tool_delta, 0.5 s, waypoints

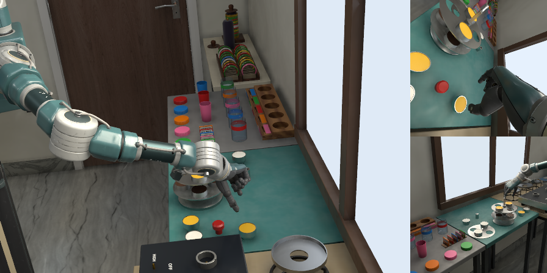R 16 838 1246, 34 94 -6, 19 0 98, 40, tips 15 9 124, 15 85 126, 6 44 74, -10 41 66, -21 39 60. Base. Camera 1745, -4 46 89, 100 9 0

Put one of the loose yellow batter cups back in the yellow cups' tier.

R488476540500499500501t500500500i500500500m500500500r500500500l500500499 B500500500
